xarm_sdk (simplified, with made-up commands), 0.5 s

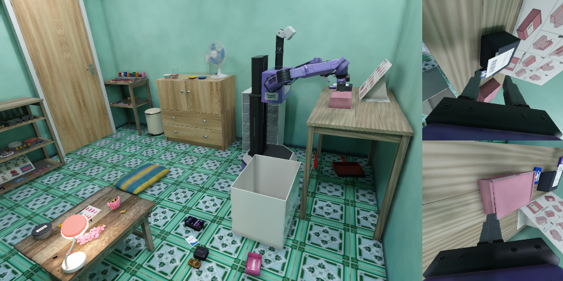R 532 -214 564, 11 55 -83, -8 84 54, 0. L 425 330 540, 66 -43 -61, 67 -3 75, 48. Base. Camera 564 -2006 950, -47 78 -40, 87 49 -7
right.set_servo_cartesian([531.9, -214.3, 564.0, 146.9, 8.1, -179.6])
right.set_gripper_position(0)
left.set_servo_cartesian([424.8, 330.3, 540.1, 129.2, 15.7, 69.3])
left.set_gripper_position(438)
base.move(0.0, 0.0, 0.0)

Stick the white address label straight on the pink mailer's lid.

right.set_servo_cartesian([531.9, -214.2, 563.9, 146.9, 8.1, -179.5])
left.set_servo_cartesian([454.2, 308.5, 508.9, 129.8, 15.9, 69.9])
